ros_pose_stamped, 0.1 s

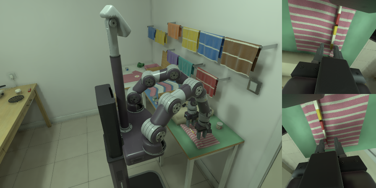R 461 -73 47, 0 0 -100, 100 -1 0, 34. L 459 65 47, -1 -1 -100, -100 0 1, 35. Base. Camera -153 -785 927, 23 83 -50, 95 -29 -6
right_pose: {position: {x: 0.4605, y: -0.0730, z: 0.0473}, orientation: {x: 0.711, y: 0.703, z: 0.001, w: 0.002}}
right_gripper: {position: 0.0345}
left_pose: {position: {x: 0.4587, y: 0.0649, z: 0.0466}, orientation: {x: 0.707, y: -0.707, z: 0.001, w: 0.007}}
left_gripper: {position: 0.0345}
base: {forward: 0.0000, left: 0.0000, turn_left: 0.000}

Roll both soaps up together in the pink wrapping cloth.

right_pose: {position: {x: 0.4666, y: -0.0730, z: 0.0503}, orientation: {x: 0.711, y: 0.703, z: 0.002, w: 0.002}}
left_pose: {position: {x: 0.4640, y: 0.0646, z: 0.0492}, orientation: {x: 0.707, y: -0.707, z: 0.001, w: 0.006}}
